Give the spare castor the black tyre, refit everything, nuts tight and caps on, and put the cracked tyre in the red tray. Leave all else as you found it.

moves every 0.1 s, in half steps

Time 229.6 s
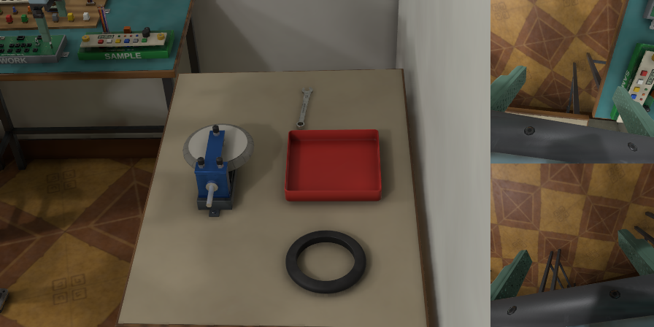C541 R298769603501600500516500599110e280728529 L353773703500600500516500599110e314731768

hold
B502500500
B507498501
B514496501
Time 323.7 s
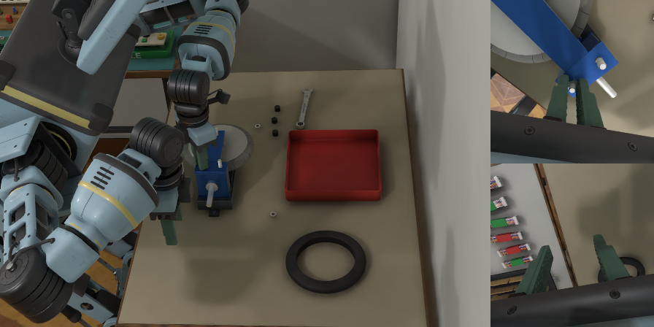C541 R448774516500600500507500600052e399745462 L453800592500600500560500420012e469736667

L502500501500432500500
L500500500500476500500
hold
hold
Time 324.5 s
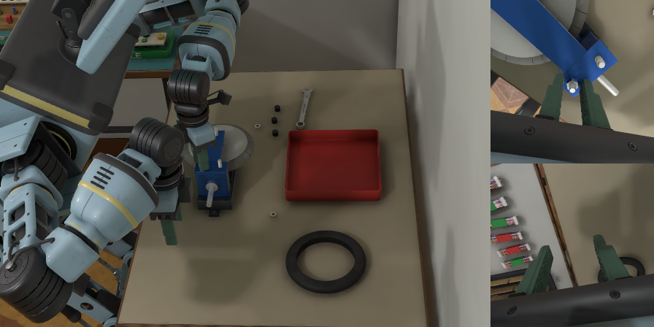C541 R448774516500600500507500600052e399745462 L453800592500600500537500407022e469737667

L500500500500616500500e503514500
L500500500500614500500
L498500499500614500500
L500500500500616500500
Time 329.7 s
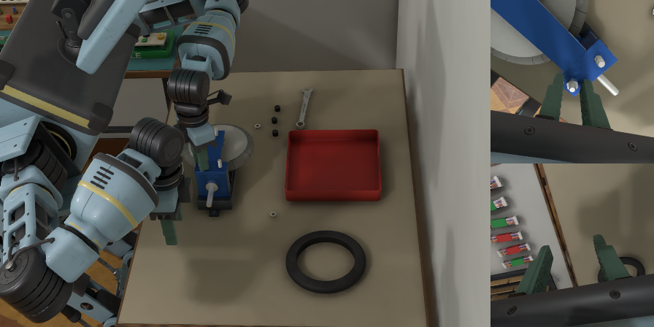C541 R448774516500600500507500600052e399745462 L452800592500600501536501407022e469736667

L500500500500616500500
L500500500500616500500
L500500500500614500500
L500500500500614500500e502508501
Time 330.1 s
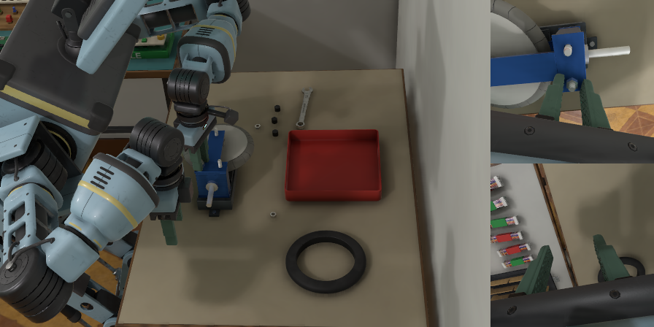C541 R448774516500600500507500600052e399745462 L453800592500600501452501412022e470741667

L500500500500616500500
L500500500500616500500
L500500500500614500500
L500500500500614500500
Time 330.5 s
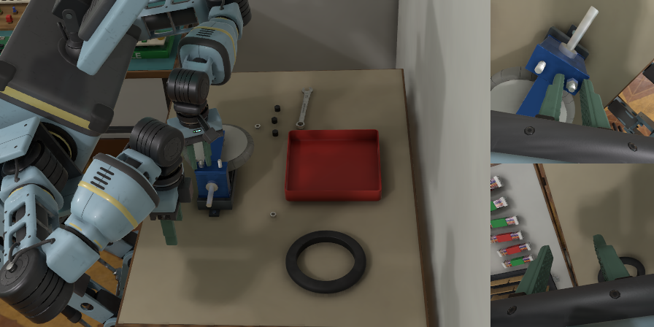C541 R448774516500600500507500600052e399745462 L452800592500600501402500481022e470744667

L500500500500614500500e502510501
L500500500500614500500
L500500500500614500500
L500502500500614500500
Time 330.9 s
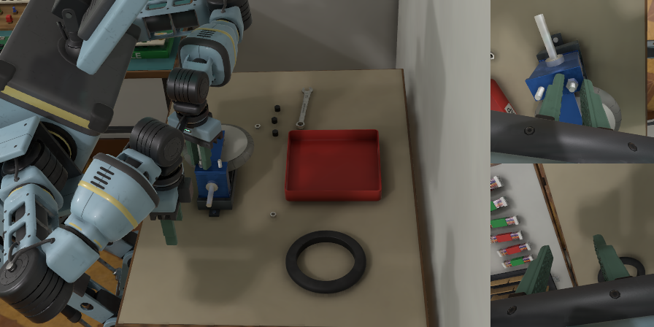C541 R448774516500600500507500600052e399745462 L453800592501600500422500563022e471747667

L500500500500616500500e500508497
L500500500500616500500
L500500500502614501500
L500502500502616501500
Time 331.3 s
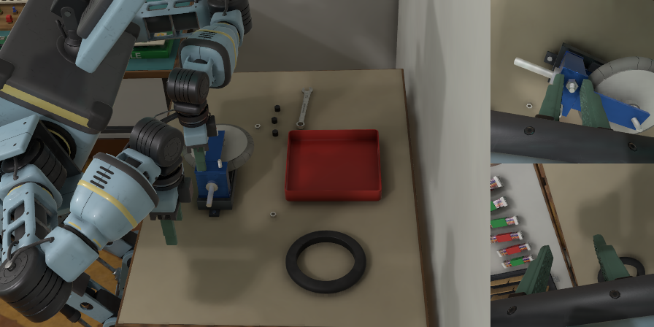C541 R448774516500600500507500600052e399745462 L453800592500600500498500600022e471749667

L500500500500616500500
L500500500500614500500
L500500500500614500500e500502497
L500500500500598500478
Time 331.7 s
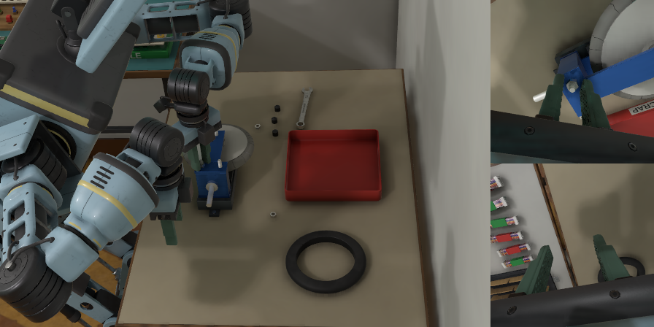C541 R448774516500600500507500600052e399745462 L453800592500600500575500566022e471751666

L500500500500518500500
L500500500500430500500
L500500500500392500500
L500500500500386500500
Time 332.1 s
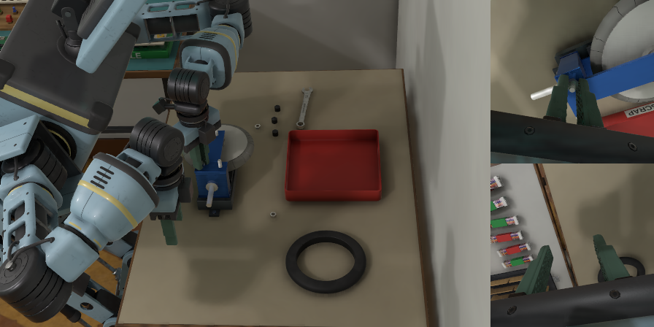C541 R448774516500600500507500600052e399745462 L453800592500600500555500584012e471751666

L500500500500384500500e498486499
L500500500500384500500
L500500500500386500500
L500500500500386500500
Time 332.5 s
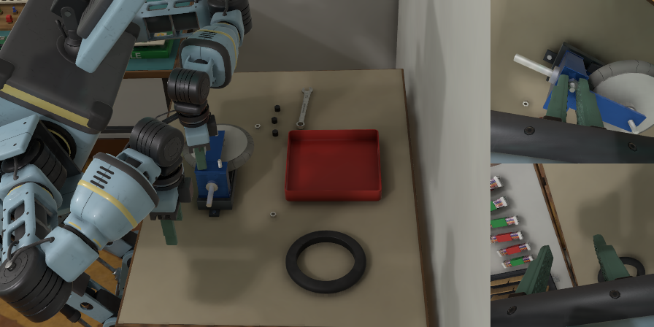C541 R448774516500600500507500600052e399745462 L453800592500600501471499596012e471749667

L500500500500384500500e499482502
L500500500500386500500
L500500500500384500500
L500500500500386500500
